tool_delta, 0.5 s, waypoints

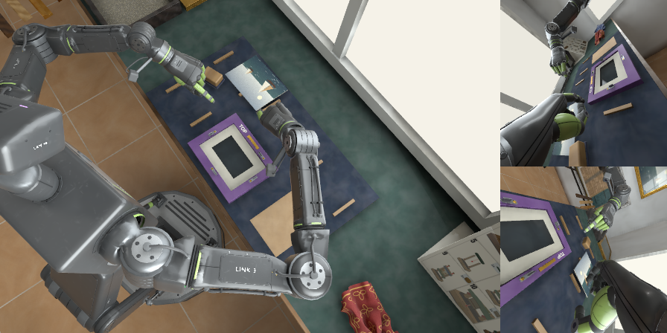R 74 927 428, 25 90 37, -75 -6 66, 30, tips 16 16 107, 16 78 107, 6 43 74, -10 40 66, -21 39 59. L -169 951 561, 27 96 3, -83 22 52, 0, tips 33 -78 94, 29 -110 121, 5 -40 64, -10 -37 59, -22 -37 54. Base. Camera 1042, -1 95 31, 100 1 0

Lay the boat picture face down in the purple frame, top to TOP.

R426573580488521525499t500499500i500500500m500500500r500500500l500500500 L367508530490511431500t500500500i500500500m500500500r500500500l500500500 B500500500
